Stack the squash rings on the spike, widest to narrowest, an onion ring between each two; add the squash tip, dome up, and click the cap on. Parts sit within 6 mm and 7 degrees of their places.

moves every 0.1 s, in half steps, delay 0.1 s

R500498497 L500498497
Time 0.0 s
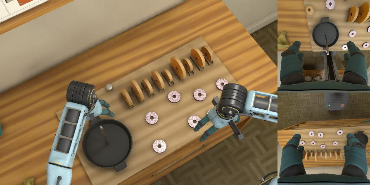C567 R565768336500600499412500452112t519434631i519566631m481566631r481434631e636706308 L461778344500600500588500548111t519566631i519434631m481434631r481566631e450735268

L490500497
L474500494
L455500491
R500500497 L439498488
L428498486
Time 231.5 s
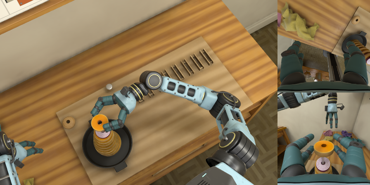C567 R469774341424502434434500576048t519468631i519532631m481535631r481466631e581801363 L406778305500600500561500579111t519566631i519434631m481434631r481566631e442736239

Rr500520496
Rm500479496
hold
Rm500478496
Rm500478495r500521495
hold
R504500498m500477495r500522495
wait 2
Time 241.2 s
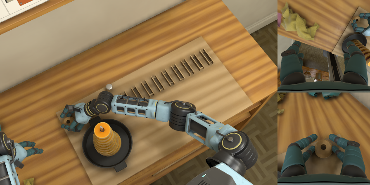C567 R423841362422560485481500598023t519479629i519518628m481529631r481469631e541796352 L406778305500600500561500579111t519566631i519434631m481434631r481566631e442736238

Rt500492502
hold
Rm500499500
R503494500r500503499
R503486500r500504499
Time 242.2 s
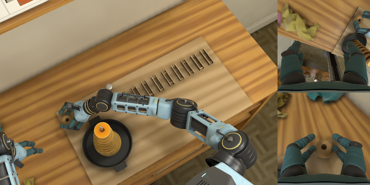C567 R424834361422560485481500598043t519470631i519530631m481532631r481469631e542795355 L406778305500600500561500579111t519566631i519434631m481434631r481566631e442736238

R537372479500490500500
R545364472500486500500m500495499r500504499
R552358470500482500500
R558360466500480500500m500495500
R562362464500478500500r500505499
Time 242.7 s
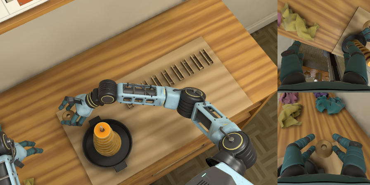C567 R431809357423560479474500596043t519470631i519530631m481532631r481469631e548790363 L406778305500600500561500579111t519566631i519434631m481434631r481566631e442736238

R571368460500478500500m500494500
R576372457500478500500
R586380452498478499500e532462530
R594392449498478499500m500494499e538464530
R599408445498478499500m500493499
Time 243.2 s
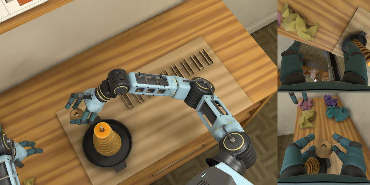C567 R445784349426560469461499592043t519470631i519530631m481531631r481469631e555784370 L406778305500600500561500579111t519566631i519434631m481434631r481566631e442736238

R602432445498478499500
R595458447500482500500r500506499
R584486454500484500500
R562504464
R538506477498492499500
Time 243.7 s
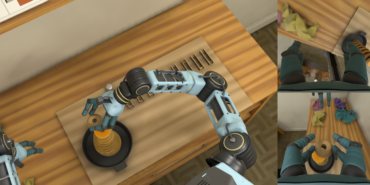C567 R463774340430560461451499587043t519470631i519530631m481531631r481469631e565780374 L406778305500600500561500579111t519566631i519434631m481434631r481566631e442736239

hold
Rm500493498r500507499
hold
hold
R504504498m500493499
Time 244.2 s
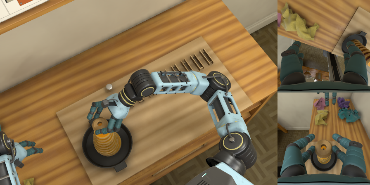C567 R466774338431560459449500586043t519470631i519530631m481531631r481469631e568781374 L406778305500600500561500579111t519566631i519434631m481434631r481566631e442736239

R504512498m500492499r500508499
R503520500
R501528498
R501538498
R503548497
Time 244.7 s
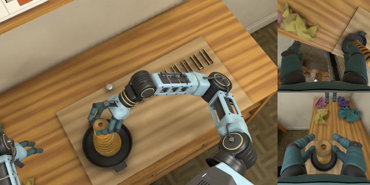C567 R467778338431560459449500586043t519470631i519530631m481531631r481469631e570782374 L406778305500600500561500579111t519566631i519434631m481434631r481566631e442736239

R503548497
R503542497r500509499
R501530498
R501520498
hold
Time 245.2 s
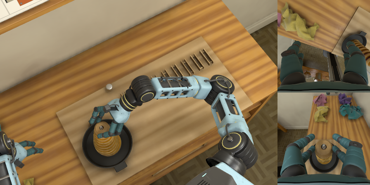C567 R467786338431560459449500586043t519470631i519530631m481531631r481469631e573785373 L406778305500600500561500579111t519566631i519434631m481434631r481566631e442736239

Rm500491499r500509499
hold
hold
Rt500494500i500506500m500497499r500503499
R501500498t500483500i500517500m500510500r500490500
Rm500513500r500486500
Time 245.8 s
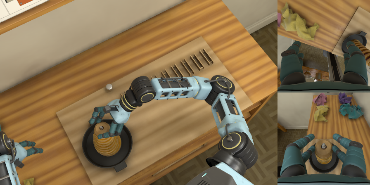C567 R467787338431560459449500586049t519467631i519532631m481531631r481469631e573786373 L406778305500600500561500579111t519566631i519434631m481434631r481566631e442736239

Ri500512500m500515500r500485500
Rm500510500
hold
hold
hold
hold
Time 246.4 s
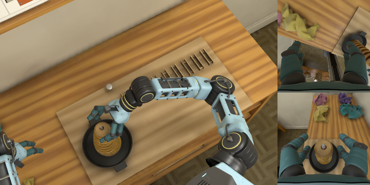C567 R467787338431560459449500586077t519454631i519546631m481547631r481453631e573786373 L406778305500600500561500579111t519566631i519434631m481434631r481566631e442736239

R503498500
R504498501
R510496503
R518494507
R532490514
R546486523
R564478533
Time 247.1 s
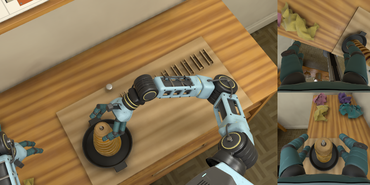C567 R470786340431560459449500586077t519454631i519546631m481547631r481453631e575785373 L406778305500600500561500579111t519566631i519434631m481434631r481566631e442736239

R571478543
R570486554501500498500
R555502565503502497500
R534524577502504494500
R518542587505504491500
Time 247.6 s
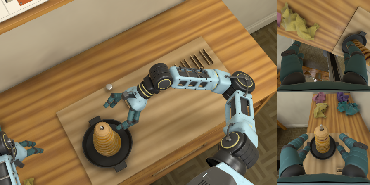C567 R482784350431561460449500586077t519453631i519546631m481547631r481453631e589781374 L406778305500600500561500579111t519566631i519434631m481434631r481566631e442736239

R500560595505506488500
R486574599506508487500
R474584601506510487500
R467592603507512485500
R461598601509512484500
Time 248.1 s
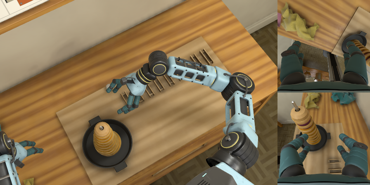C567 R480797369434566464453501588077t519453631i519546631m481547631r481453631e589782373 L406778305500600500561500579111t519566631i519434631m481434631r481566631e442736239

R455600599510512485500
R452600596510512485500
R450596592509512487500
R453590583509510487500
R456582573508510488500
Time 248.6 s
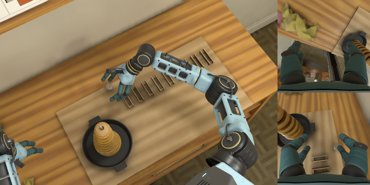C567 R471816389439574472460501591077t519453631i519547631m481547631r481453631e575786373 L406778305500600500561500579111t519566631i519434631m481434631r481566631e442736238

R462568560509508489500
R470554548508508491500
R480534530
R490518515
R496506505
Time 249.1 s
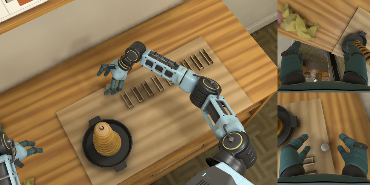C567 R464829400443578477463501593077t519453631i519547631m481547631r481453631e561786371 L406778305500600500561500579111t519566631i519434631m481434631r481566631e442736238

hold
hold
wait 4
R500498497
hold
hold
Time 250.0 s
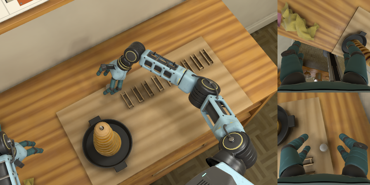C567 R464829401443579478464500593077t519453631i519547631m481547631r481453631e560786370 L406778305500600500561500579111t519566631i519434631m481434631r481566631e442736238

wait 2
R503506497t500512500i500488500m500489500r500511500
R503516497
R504528495t500512500i500488500m500489500r500511500
R504538495t500505500i500495500m500490500r500510500
R504538495t500505500i500495500m500495500r500505500
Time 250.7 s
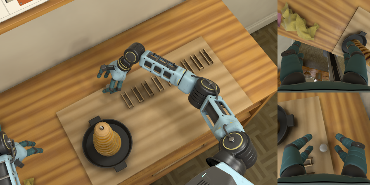C567 R464831401443579478464500593056t519465631i519536631m481537631r481463631e560787370 L406778305500600500561500579111t519566631i519434631m481434631r481566631e442736238

R503534497i500495500m500495500r500505500
R501524498t500505499i500493499m500494499r500506499
R500516497t500501500i500498500m500498500r500502500
hold
Rm500501500r500499500
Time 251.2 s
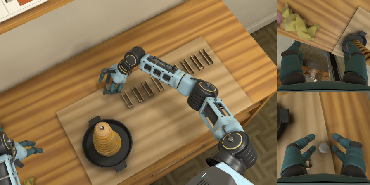C567 R464838400443579478464500593043t519471631i519529631m481529631r481471631e559789368 L406778305500600500561500579111t519566631i519434631m481434631r481566631e442736238

hold
R503498497
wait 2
Rt500506500i500494500m500494500r500506500
R501500498t500512500i500488500m500488500r500512500
Rt500512500i500488500m500488500r500512500
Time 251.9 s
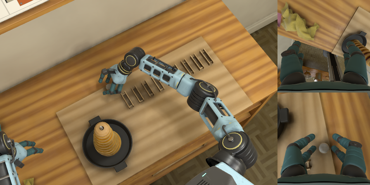C567 R464838400443579478464500593039t519473631i519528631m481528631r481472631e559789368 L406778305500600500561500579111t519566631i519434631m481434631r481566631e442736238

R501498498t500504499i500494499m500494499r500506499
Rt500508497i500487495m500487495r500514495
R503498497t500511495i500481492m500479491r500521491
Rt500512495i500481492m500477491r500523491
R503496497t500507497i500488495m500478491r500522491
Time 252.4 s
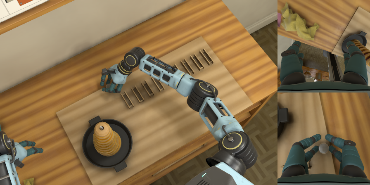C567 R464838400443579478464500593003t519489628i519508626m481520631r481480631e559789368 L406778305500600500561500579111t519566631i519434631m481434631r481566631e442736238

R503488497t500502499i500496498m500479491
R503480497t500496502i500506503m500488496r500513496
R503462497t500491504i500514505m500497499r500504499
R501446496i500513505e505478512
R502426486t500498501i500503501m500490497r500510497
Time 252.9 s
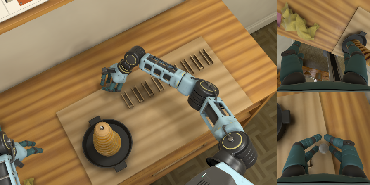C567 R464835400442579478464500593010t519485629i519511628m481521631r481479631e559788369 L406778305500600500561500579111t519566631i519434631m481434631r481566631e442736238

R502412473t500507497i500491496m500482493r500518493
R502400452t500510495i500485493m500477491r500522491
R504390437r500522491
R502382423t500503499i500494498m500479492
R503380413t500499501i500501501m500483494r500517494
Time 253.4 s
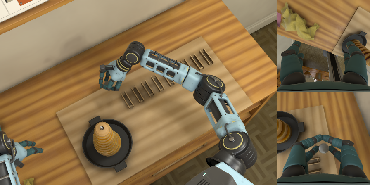C567 R464817393442579479465499593000t519491626i519504624m481520630r481480631e564784372 L406778305500600500561500579111t519566631i519434631m481434631r481566631e442736238

R504380406t500493503i500510504m500493498r500507498
R504382400t500491503i500513505m500497499r500504499
R503384395t500497501i500505502m500490497r500510497
R503388392t500505498i500493497m500482493r500518493e482470508
R504394388t500510496i500486494m500478491r500522491e475468508
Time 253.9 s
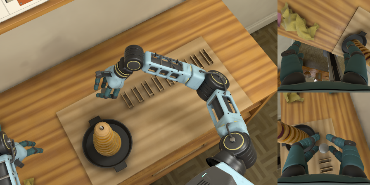C567 R465794375442579479465499594013t519484629i519513629m481521631r481479631e567780374 L406778305500600500561500579111t519566631i519434631m481434631r481566631e442736238

R504400385r500522491
R502408384t500504499i500494497
R502418384t500499501i500501501m500483494r500517494
R503434389t500493503i500510504m500493498r500507498
R505450396t500491503i500513505m500497500r500504499
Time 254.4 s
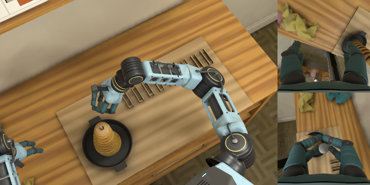C567 R465776353443579479464500593000t519490627i519505626m481520630r481480631e561774375 L406778305500600500561500579111t519566631i519434631m481434631r481566631e442736239

R504470409t500494502i500509503m500494499r500507498
R504486425t500502499i500497499m500486496r500514496
R503494450t500510497i500486494m500478492r500521492
Rt500510496m500478491r500522491
Rt500506497m500478491
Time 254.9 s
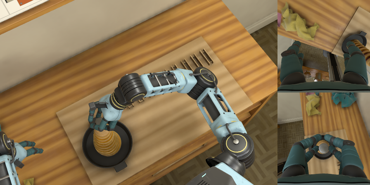C567 R465771338443579478464500593000t519490628i519506626m481520631r481480631e555772374 L406778305500600500561500579111t519566631i519434631m481434631r481566631e442736239

Rt500500499i500499500m500481493r500519493
Rt500492504i500513506m500497500r500503500
Rm500496500r500504500
Rm500495500r500505500
Rm500494500r500506500
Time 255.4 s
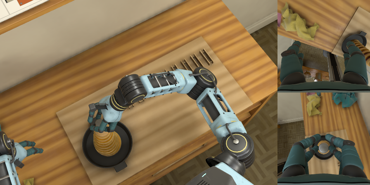C567 R465771338443579478464500593013t519485630i519514630m481521632r481479632e554772374 L406778305500600500561500579111t519566631i519434631m481434631r481566631e442736239

Rm500493499r500507499
Rm500492498r500508498
Rr500509498
Rm500491498
Rm500490497r500510497
Rr500511497
Rm500489497
Rm500489496r500512496
R501504498m500488496
R501508498m500487496r500513496
R501514498r500513495
R503514497m500486495r500514495
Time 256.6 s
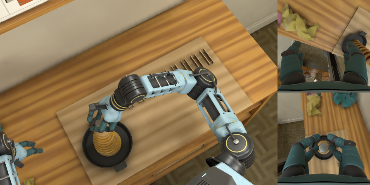C567 R465772338443579478464500593017t519484631i519517631m481520632r481480632e555773374 L406778305500600500561500579111t519566631i519434631m481434631r481566631e442736239

R503514497
R504512498m500485494r500515494
R503512500
R503514500m500484494r500516494
R501514498
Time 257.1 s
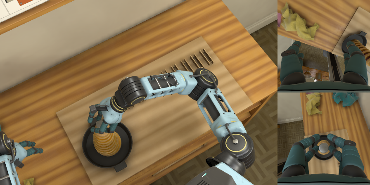C567 R465775338443579478464500593017t519484631i519517631m481520632r481480632e556774374 L406778305500600500561500579111t519566631i519434631m481434631r481566631e442736239

R501514498m500483494r500517494
R501514498
R503512500m500482493r500518493
R503510500
Rm500481493r500519493
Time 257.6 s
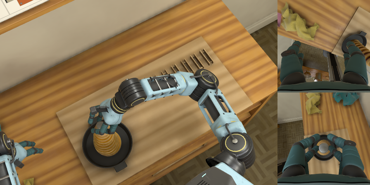C567 R465778338443579478464500593017t519484631i519517631m481520632r481480632e557776374 L406778305500600500561500579111t519566631i519434631m481434631r481566631e442736239

hold
Rm500480493r500520493
Rr500521492
Rm500479492
hold
Rt500487501i500513500m500491495r500509495
R503504500t500486500m500494495r500507495
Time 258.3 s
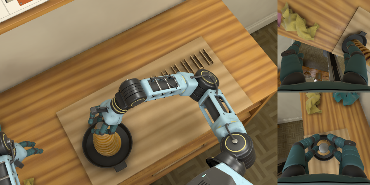C567 R465778338443579478464500593018t519483631i519517631m481520632r481480632e557776374 L406778305500600500561500579111t519566631i519434631m481434631r481566631e442736239

Rt500489500m500496495r500505495
Rm500497497r500504497
R503498500m500499498r500502498
R506496500i500501500m500500499r500501499
R504492501i500501500m500502500r500499499
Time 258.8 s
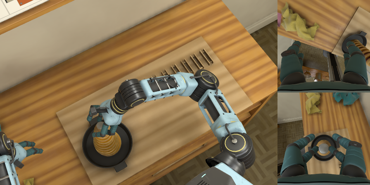C567 R465779337443579478464500593043t519470631i519529631m481521628r481478629e557776374 L405778305500600500561500579111t519566631i519434631m481434631r481566631e442736239

R503484500m500503501r500498500
R503478500m500504502r500496501
R501474498m500506502r500493502
R503472497m500506502r500493502
R503474497r500495502
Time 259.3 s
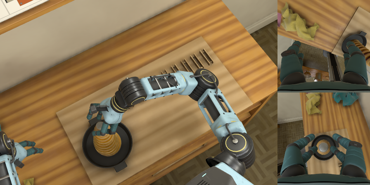C567 R465776338443579478464500593044t519470631i519530631m481526630r481474630e556775374 L406778305500600500561500579111t519566631i519434631m481434631r481566631e442736239

R503480497
hold
hold
hold
hold
Rt500505500i500495500m500495500r500505500
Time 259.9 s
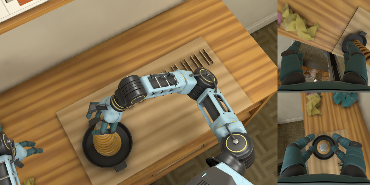C567 R465773338443579478464500593044t519470631i519530631m481530631r481470631e555773374 L406778305500600500561500579111t519566631i519434631m481434631r481566631e442736239

R501502498
Rt500505500i500495500m500495500r500505500
Rt500505500i500495500m500495500r500505500
R503502500t500505500i500495500m500495500r500505500
R503504500t500505500i500495500m500495500r500505500
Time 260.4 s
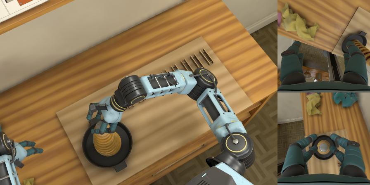C567 R465773338443579478464500593031t519477631i519524631m481523631r481476631e555773374 L406778305500600500561500579111t519566631i519434631m481434631r481566631e442736239

Rt500505500i500495500m500495500r500505500
R501506498t500505500i500495500m500495500r500505500
R501508498t500505500i500495500m500495500r500505500
R503510497t500505500i500495500m500495500r500505500
R503510497t500505500i500495500m500495500r500505500
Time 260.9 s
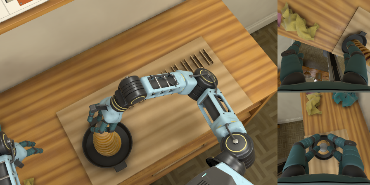C567 R465774338443579478464500593016t519485631i519517631m481516631r481483631e555774374 L406778305500600500561500579111t519566631i519434631m481434631r481566631e442736239

R503510497t500505500i500495500m500495500r500505500
R501508498t500505500i500495500m500495500r500505500
R501510498t500505500i500495500m500495500r500506500
Rt500505500i500495500m500494500
R500506500t500504500i500495500m500493499r500507499
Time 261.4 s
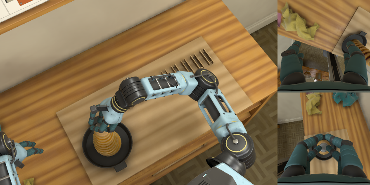C567 R466775338442579478464500593002t519492631i519510631m481514632r481487632e556775374 L406778305500600500561500579111t519566631i519434631m481434631r481566631e442736239

R500500500t500503500i500495500m500492499r500508499
R500494500m500497499
R500488500i500498499m500496498r500507498
R501486498t500505498i500494497m500491496r500509496
R501488498
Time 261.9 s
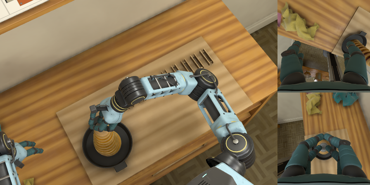C567 R466775338443579478464500593000t519494632i519508632m481512632r481487633e556774374 L406778305500600500561500579111t519566631i519434631m481434631r481566631e442736239

Rt500504498r500509496
Rt500504498i500493497m500496499
hold
R501498498i500494497
hold
Rt500503499m500497499
R501498498t500496500i500501499m500503500r500497500
Rt500484500i500514500m500514501r500486501
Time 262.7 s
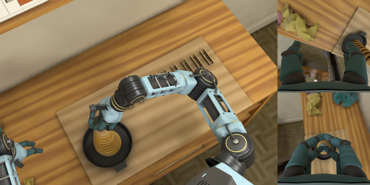C567 R465774338443579478464500593000t519495631i519507631m481506630r481493631e555774374 L406778305500600500561500579111t519566631i519434631m481434631r481566631e442736239

Rt500480500i500522500m500522501r500479501
R501502498t500480499i500520500r500481500
R501512498t500488500
R503520497
R504526498t500499500i500501500r500498500
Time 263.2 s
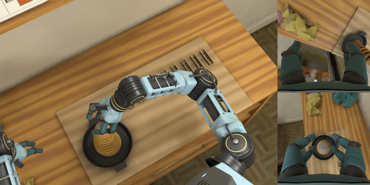C567 R465774338443579478464500593041t519471631i519528631m481527631r481472631e555774374 L406778305500600500561500579111t519566631i519434631m481434631r481566631e442736239

R504526498
R503520500
R501514498
R501508498
hold
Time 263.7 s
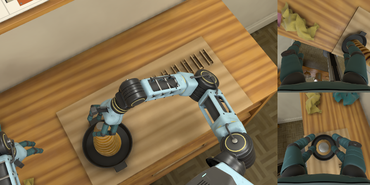C567 R465779338443579478464500593042t519471631i519529631m481528631r481471631e557776374 L406778305500600500561500579111t519566631i519434631m481434631r481566631e442736239

hold
hold
Rt500506500i500494500m500493500r500506500
R501500498t500502500i500498500m500497500r500502500
Rt500505499i500492498m500492498r500508498
R501498498t500505500i500495500m500494500r500505500
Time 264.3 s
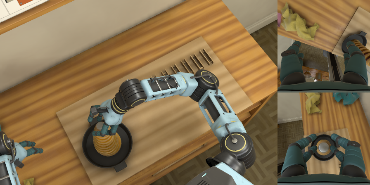C567 R465779338443579478464500593035t519474631i519526631m481525631r481474631e557776373 L406778305500600500561500579111t519566631i519434631m481434631r481566631e442736239

hold
R503496500t500504501i500497501m500496501r500503501
R503494500t500500501i500500501m500499500r500501500
R501492498t500502499i500495499m500494498r500506499
R501490498t500505498i500491497m500489496r500511497
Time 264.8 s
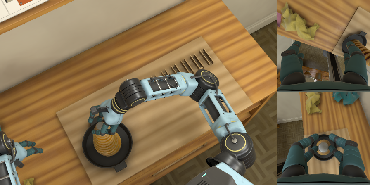C567 R465779338443579478464500593025t519479632i519521631m481521632r481477631e557776374 L406778305500600500561500579111t519566631i519434631m481434631r481566631e442736239

R501490498t500508497i500488496m500486495r500514496
Rt500506498
Rt500503499i500495498
Rr500512496
R503496497t500496503i500508504m500499501r500504500
Ri500509504
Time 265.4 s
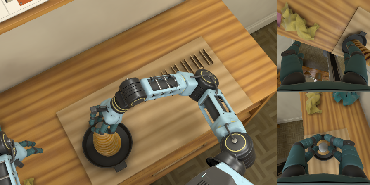C567 R465778338443579478464500593006t519487629i519509627m481518631r481479631e557776374 L406778305500600500561500579111t519566631i519434631m481434631r481566631e442736239

Rt500496502m500499500r500505500
Rt500493500i500510501m500504499r500499499
R501498498t500482500i500519500m500517499r500485499
Rt500471500i500529500m500533498r500469498
R501496498t500476500i500525500m500526499r500472499
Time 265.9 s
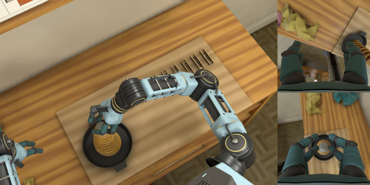C567 R465777338443579478464500593031t519476631i519523631m481524631r481477632e557776374 L406778305500600500561500579111t519566631i519434631m481434631r481566631e442736239

R503494500m500515499r500484499
R507492501m500504500
R514488502
R530480508
R548470515
